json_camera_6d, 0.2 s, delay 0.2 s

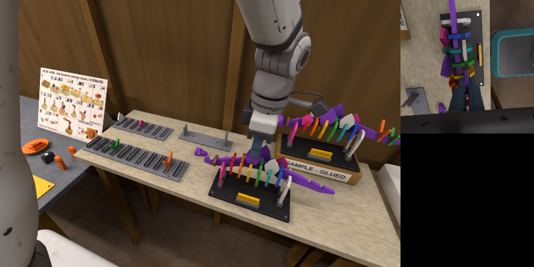R 132 43 453, -2 79 61, -37 56 -74, 4. Base. Camera 471, 1 -79 -61
{"arm": {"position": [0.132, 0.043, 0.453], "rotation": [0.929, 0.242, -0.282, -0.371, 0.557, -0.744], "gripper": 0.004}, "base": [0.000, 0.000, 0.000]}

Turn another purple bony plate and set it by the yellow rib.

{"arm": {"position": [0.132, 0.051, 0.460], "rotation": [0.929, 0.242, -0.281, -0.370, 0.557, -0.744], "gripper": 0.000}, "base": [0.000, 0.000, 0.000]}
